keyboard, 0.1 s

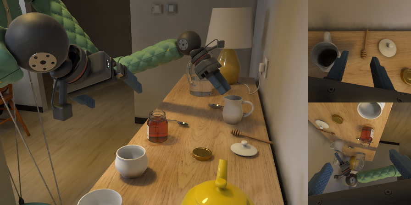R -92 175 539, 40 62 68, -91 35 21, 110. L 243 267 868, 57 72 -39, -55 -2 -84, 44. Camera 1239, 0 34 94, 100 1 0

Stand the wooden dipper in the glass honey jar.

L> d12 f14 s16 i1
